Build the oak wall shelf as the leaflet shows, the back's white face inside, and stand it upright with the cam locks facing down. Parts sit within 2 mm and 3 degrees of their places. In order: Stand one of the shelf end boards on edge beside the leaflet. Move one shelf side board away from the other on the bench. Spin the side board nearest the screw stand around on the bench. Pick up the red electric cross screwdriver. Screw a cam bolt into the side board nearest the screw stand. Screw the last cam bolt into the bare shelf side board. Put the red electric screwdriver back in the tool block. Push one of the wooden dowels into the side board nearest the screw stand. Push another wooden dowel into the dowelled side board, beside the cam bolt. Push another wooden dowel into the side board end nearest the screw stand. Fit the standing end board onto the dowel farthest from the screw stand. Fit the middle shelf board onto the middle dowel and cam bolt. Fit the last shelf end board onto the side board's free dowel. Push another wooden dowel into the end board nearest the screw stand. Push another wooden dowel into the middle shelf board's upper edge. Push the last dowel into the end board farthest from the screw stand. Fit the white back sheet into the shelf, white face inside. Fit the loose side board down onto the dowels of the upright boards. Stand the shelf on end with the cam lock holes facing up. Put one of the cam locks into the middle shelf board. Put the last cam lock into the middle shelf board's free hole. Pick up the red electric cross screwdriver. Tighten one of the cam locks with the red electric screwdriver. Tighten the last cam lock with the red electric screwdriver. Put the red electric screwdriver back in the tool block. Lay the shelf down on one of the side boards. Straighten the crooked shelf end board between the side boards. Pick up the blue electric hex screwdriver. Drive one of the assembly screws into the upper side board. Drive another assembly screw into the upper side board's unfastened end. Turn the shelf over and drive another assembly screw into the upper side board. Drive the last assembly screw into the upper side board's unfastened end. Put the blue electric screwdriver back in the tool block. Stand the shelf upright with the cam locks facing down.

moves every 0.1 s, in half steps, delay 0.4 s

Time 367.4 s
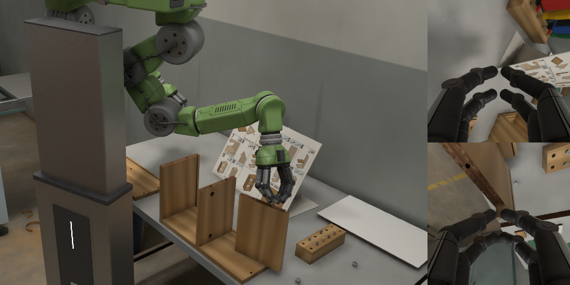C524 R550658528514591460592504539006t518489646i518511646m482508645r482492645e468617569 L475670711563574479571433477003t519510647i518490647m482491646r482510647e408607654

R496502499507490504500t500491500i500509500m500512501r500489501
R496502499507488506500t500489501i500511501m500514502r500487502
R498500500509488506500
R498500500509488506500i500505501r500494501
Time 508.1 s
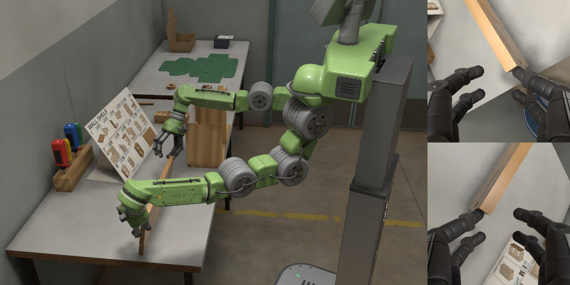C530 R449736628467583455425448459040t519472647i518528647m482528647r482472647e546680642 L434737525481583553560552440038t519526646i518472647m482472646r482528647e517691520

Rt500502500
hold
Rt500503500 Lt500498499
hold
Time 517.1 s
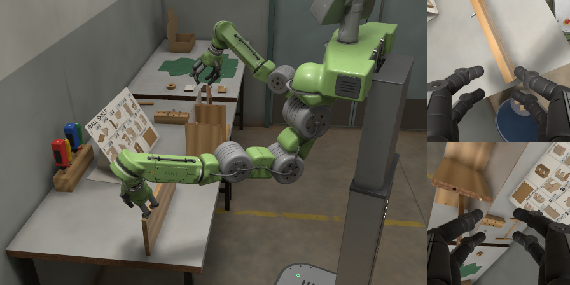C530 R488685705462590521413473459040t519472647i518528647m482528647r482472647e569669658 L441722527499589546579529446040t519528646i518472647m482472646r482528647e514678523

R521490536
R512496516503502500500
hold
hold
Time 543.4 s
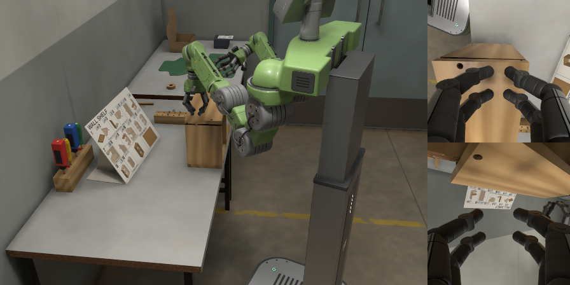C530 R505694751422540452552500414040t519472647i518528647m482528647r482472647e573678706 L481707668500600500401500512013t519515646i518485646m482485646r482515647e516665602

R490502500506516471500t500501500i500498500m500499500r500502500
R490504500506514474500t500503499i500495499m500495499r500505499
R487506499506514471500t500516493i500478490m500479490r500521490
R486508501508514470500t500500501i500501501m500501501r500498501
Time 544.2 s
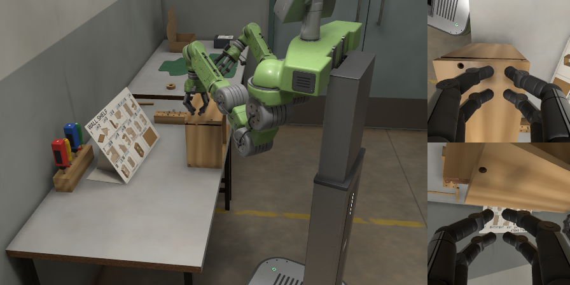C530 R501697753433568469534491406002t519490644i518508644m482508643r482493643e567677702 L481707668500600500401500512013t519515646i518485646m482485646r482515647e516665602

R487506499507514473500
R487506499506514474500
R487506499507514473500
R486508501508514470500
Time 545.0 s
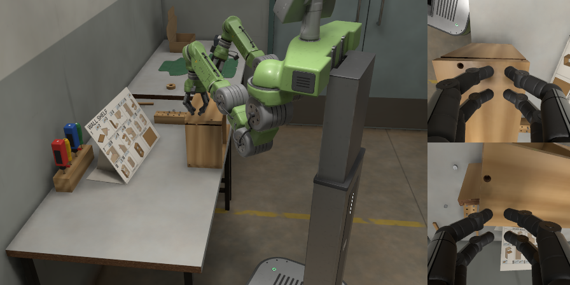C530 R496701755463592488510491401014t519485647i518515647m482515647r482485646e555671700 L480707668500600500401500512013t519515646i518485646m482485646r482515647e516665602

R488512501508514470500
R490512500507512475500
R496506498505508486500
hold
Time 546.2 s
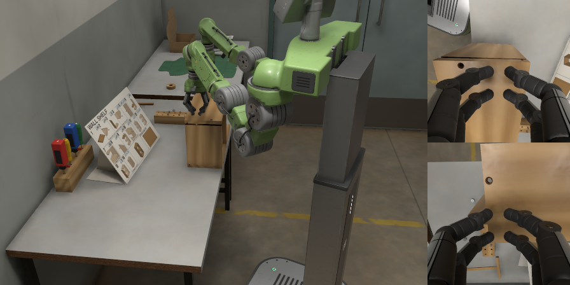C530 R491707757500600500488500401014t519485647i518515647m482515647r482485646e540662699 L481707668500600500401500512013t519515646i518485646m482485646r482515647e516665602

hold
hold
R505514496 L499514496
R505528496 L498528497
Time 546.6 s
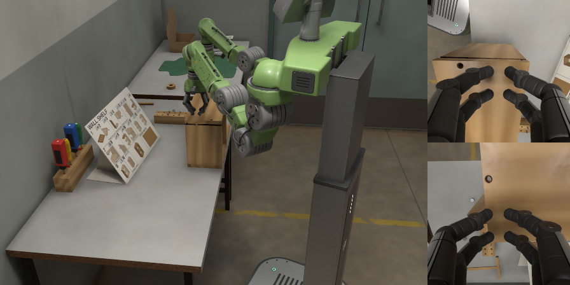C530 R491707757500600500488500401014t519485647i518515647m482515647r482485646e539662699 L480707668500600500401500512013t519515646i518485646m482485646r482515647e516665602

R502528496 L500530497
R500520497 L500522497
R502516496 L502516496
R502518496 L502516496
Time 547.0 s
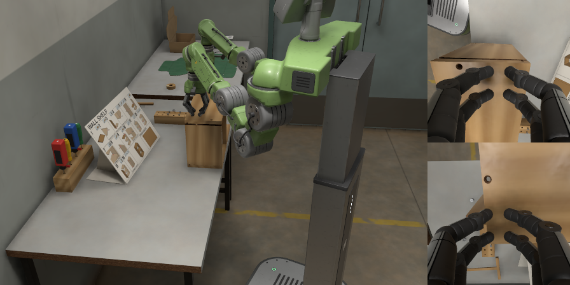C530 R491709757500600500488500401014t519485647i518515647m482515647r482485646e540663699 L480709668500600500401500512013t519515646i518485646m482485646r482515647e516665602

R502522496 L500520497
R502526496497500500500 L499524498i500499501
R500532497 L499530498m500500501
R500534497 L499532498
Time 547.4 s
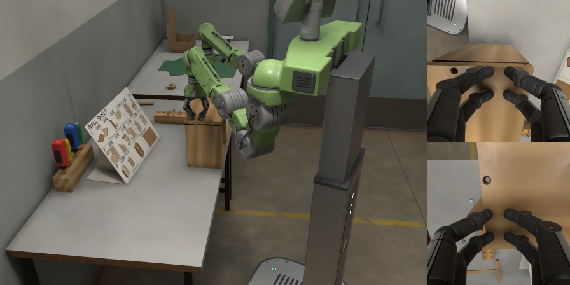C530 R491712757500600501488501401014t519485646i518515646m482515647r482485646e540666699 L480713668499600501401499511013t519515646i518486646m482485646r482515647e516669602

R500534497 Lm500499501
Ri500502501 L499530498498500497500t500500501i500498502
Rt500503500i500497500m500496499r500505499
Rt500507498i500490497m500489496r500511496
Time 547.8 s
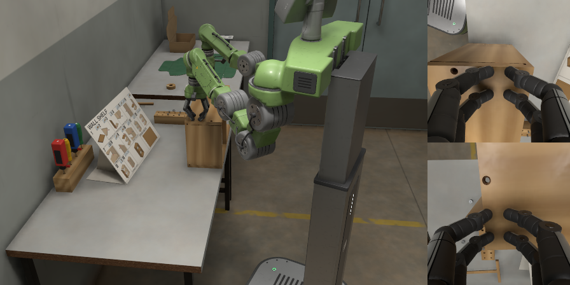C530 R491713757500600501488501401014t519485646i518514646m482514646r482485646e539667699 L480714668499600501401499512013t519515646i518486646m482486646r482515646e516670602

Rt500512495i500483493m500483493r500517493 Li500497502
R500530497t500511496i500487494m500488494r500512494 Lm500499502
Rt500495503i500510503m500509503r500491503 Lr500501501
R498528494t500492505 L500524497t500501501
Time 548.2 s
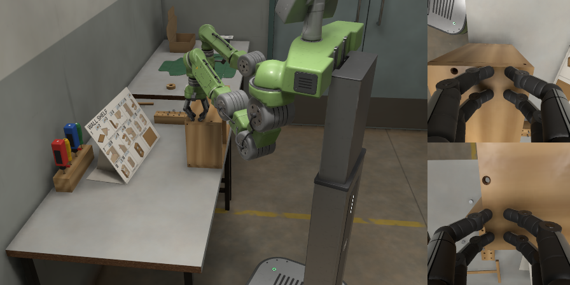C530 R491713757500600501488501401013t518485646i518514646m482513646r482487646e539667699 L480714668499600501401499512013t519515646i518486646m482486646r482515646e516670602

R498530494t500491505i500510504 L500518497i500497503m500498502
R499534496t500490506i500508504m500508504r500492504e503514498 L499514498e498516501
R499538496t500489506i500509504m500509504r500492504 L499512498i500496502m500497501r500501500e498516501
R499540496t500488506i500510504m500510504r500491504 L499512498i500495502
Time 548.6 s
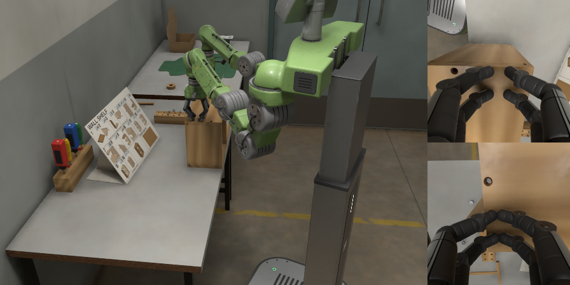C530 R491714757500600502488502401000t518491643i518507643m482507643r482492643e539668699 L480714668499600501401499512013t519515647i518486646m482486646r482515647e516670602

R499544496t500487506i500510505m500510504r500491504 Lm500496501
Rt500486506i500511505m500511504r500490504 Li500494502r500499500
Rt499485505i500512504m500511504r500490503
Rt499484505i500513504m500511504r500489503 L497512502i500494502
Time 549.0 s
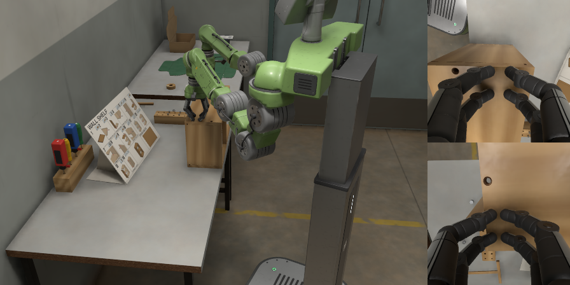C530 R491714757500600502488502401004t519491645i518510644m482510645r482489645e539668699 L481713668500600501401500512012t518515647i518487647m482486647r482515647e516671603

Rt499483505i500514504m500512504 Lt500501500i500494502
Rt499483505r500490503 Li500494501m500498500
Rt499483505i500514505m500513504r500490503 Li500494501
R502544499t499482505i500514505 L497508502
R502530499i500514505m500513504r500491503 L498494501t500501500i500494502
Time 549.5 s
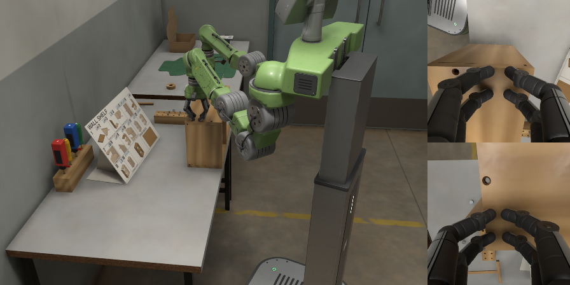C530 R491714757500600502488502401006t519489645i518511645m482512645r482487646e539668699 L481713668500600501401500512013t518515647i518486647m482485647r482515647e516671603

R502514499i500515505 L500478503
R502498499t500486504 L500458503i500499500m500501500
R502482496t501500500r500496502 L501450502t500499500i500504499
R503460493t501511497m500505502r500503500 L502466496m500502500
R503444493t500513497i500497499m500495499r500507498 Li500504499
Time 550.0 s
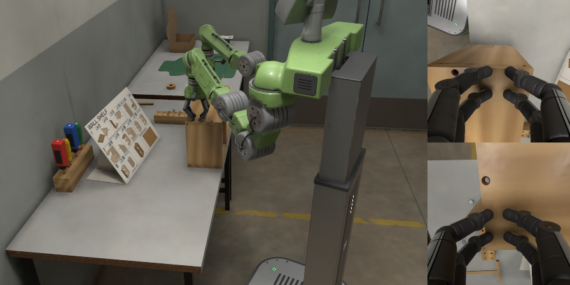C530 R491713756500600502488502401014t518484647i518514646m482515647r482483647e539667699 L480713667500600500401500512017t518516647i518482647m482483647r482515647e515671603

R504458492t500509497i500490496m500491497r500507497
Ri500489496m500491497
Ri500493498r500502499 L502500499
hold
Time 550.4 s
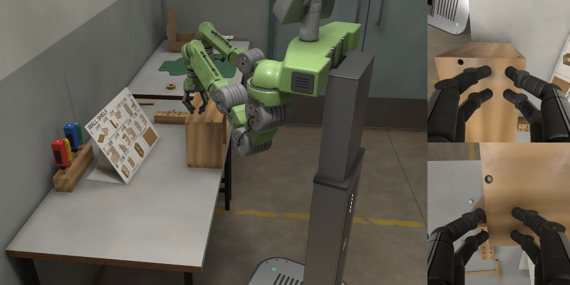C530 R491710757500600499488499401034t519476649i518527650m482525650r482478649e540663699 L480705669500600500401500512016t518515647i518483647m482484647r482515647e516664603

hold
hold
hold
L500500493
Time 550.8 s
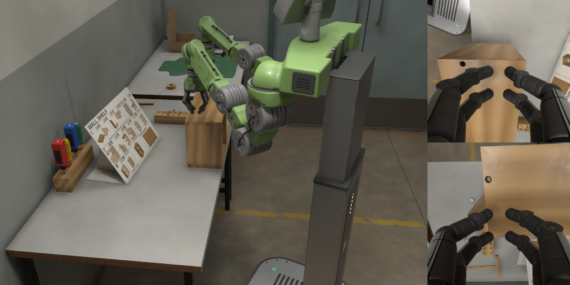C530 R491705756500600500488500401015t519485646i518516647m482516647r482484646e540660699 L480705668500600500401500512014t518515647i518485647m482485647r482515647e516664603

hold
hold
hold
B500499501
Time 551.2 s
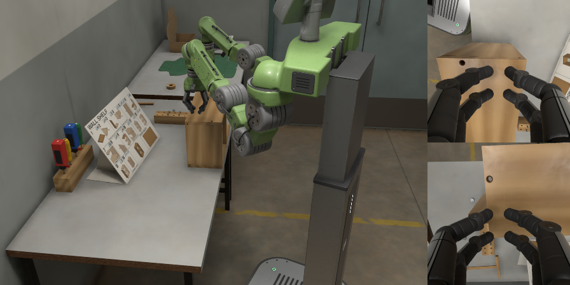C530 R491705757500600500488500401014t519485646i518515647m482515647r482485646e540660699 L480705668500600500401500512014t518515647i518485647m482485647r482515647e516664603

B497494503
B494487506
B491480509
B488473512
B485467515
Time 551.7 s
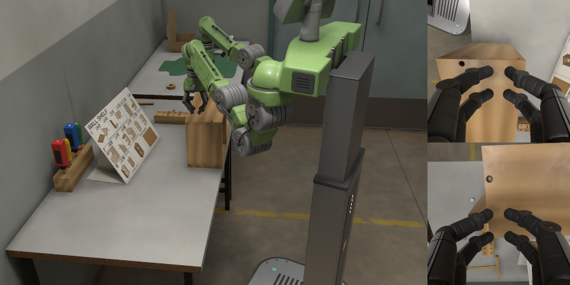C530 R491705757500600500488500401014t519485646i518515647m482515647r482485646e540660699 L480705668500600500401500511014t518515647i518485647m482485647r482515647e516664602

B483461518
B481456520
B479451522
B478448524
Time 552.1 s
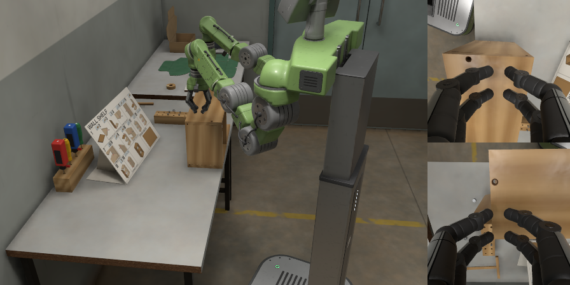C530 R493705759500600500491500400014t519485646i518515647m482515647r482485646e544660703 L484705670500600500400500509014t518515647i518485647m482485647r482515647e522664606

B477445526
B475442527
B474440528
B474439528
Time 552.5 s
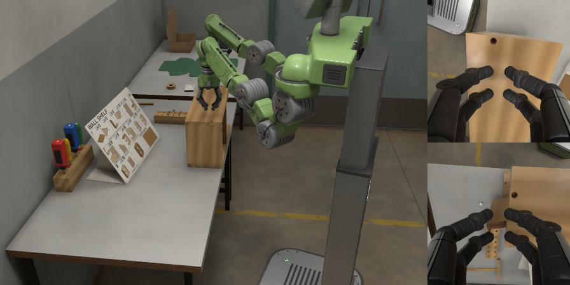C530 R499705767500600500497500400014t519485646i518515647m482515647r482485646e553660713 L496705677500600500400500503014t518515647i518485647m482485647r482515647e537664615

R502498496 B474439528
B475440527
B476442526
B476445525
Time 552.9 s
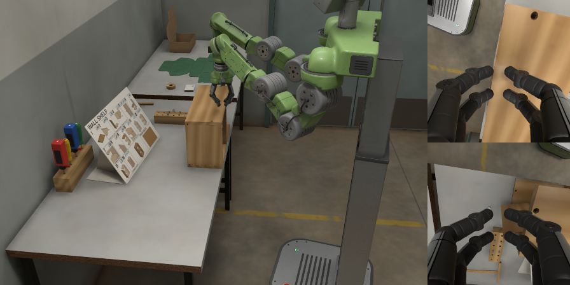C530 R506705777500600500505500400014t519485646i518515647m482515647r482485646e563660728 L509705687500600500400500495014t518515647i518485647m482485647r482515647e555664628

B477448524
B479452523
B482456520
B483461518
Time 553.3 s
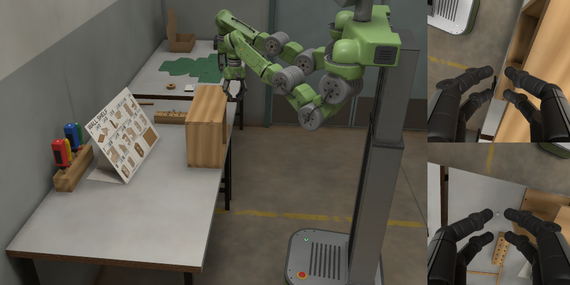C530 R512705788500600500513500401014t519485646i518515647m482515647r482485646e573660744 L523705699500600500401500487014t518515647i518485647m482485647r482515647e573664644

B485467515
B488473513
B492480509
B494487506
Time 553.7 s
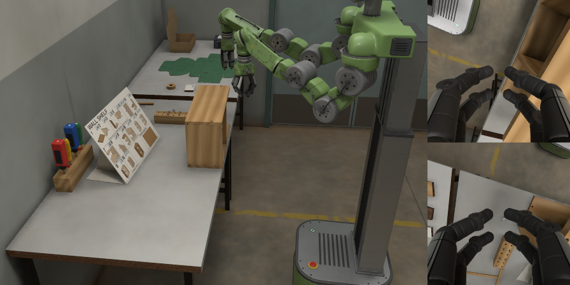C530 R516705797500600500520500402014t519485646i518515647m482515647r482485646e580660757 L533705709500600500402500480014t518515647i518485647m482485647r482515647e587664658

B497494503
L501498494
hold
hold
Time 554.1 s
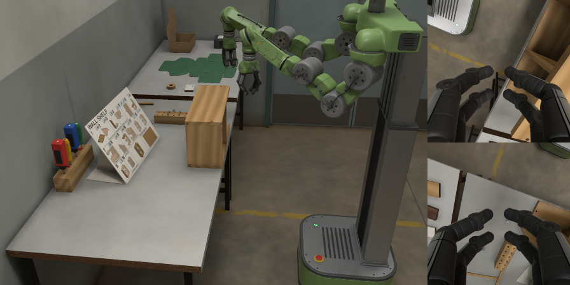C530 R518705803500600499523499403014t519485646i518515647m482515647r482485646e584660765 L539705716500600500403500476014t518515647i518485647m482485647r482515647e595664666

hold
hold
L518500497503498510500t500503500i500497500m500497500r500504500
L529500492504496519500t500509500i500491500m500491500r500509500
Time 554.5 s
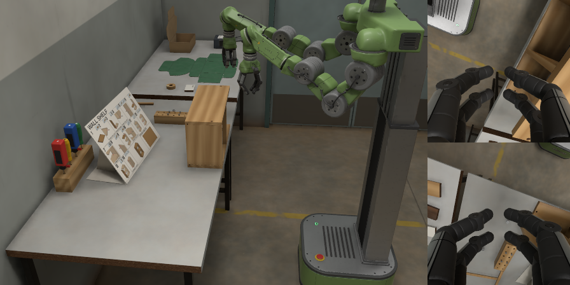C530 R518705803500600500524500403014t519485646i518515647m482515647r482485646e584660766 L539705716500600500403500476014t518515647i518485647m482485647r482515647e596664667

L529500486504492522500t500513500i500488500m500487500r500513500
L525498484505488521500i500490500
L525500487510486520500t500505500
L525502490511484522500
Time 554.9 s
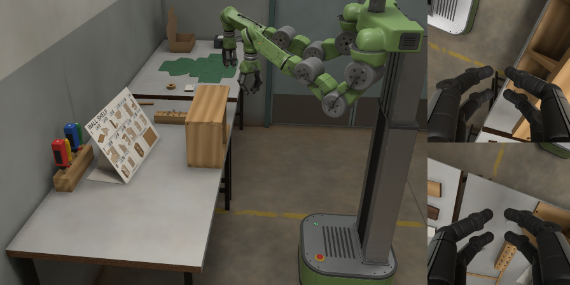C530 R518705803500600499524499403014t519485646i518515647m482515647r482485646e584660766 L540705716497600501403498475015t518515647i518484647m482485647r482515647e598666666

L525502490514482522500
L523504488515480524500
L519506489515482521500
L516506491517484520500
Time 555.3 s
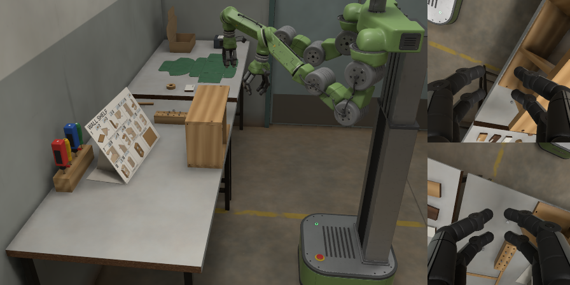C530 R518705803500600500524500403014t519485646i518515647m482515647r482485646e584660766 L545705714481598505407483467039t518528647i518473647m482473647r482527647e608675661

R502498496 L514508492519484519500
L512510493519484519500
L511512492521484519500
L510514493522484521500
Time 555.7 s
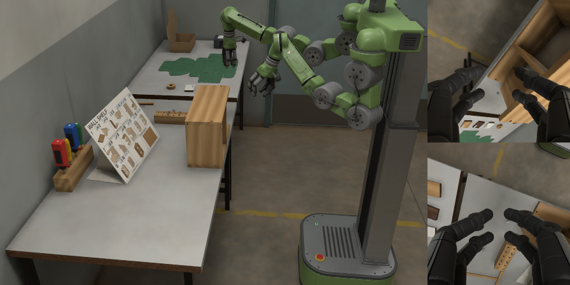C530 R518705803500600500524499403014t519485646i518515647m482515647r482485646e584659766 L549706712463592511416473453040t518528647i518472647m482472647r482528647e616688656

L507514493522484521500
L504514495523484518500
L501516494523482518500
L498520497523482518500
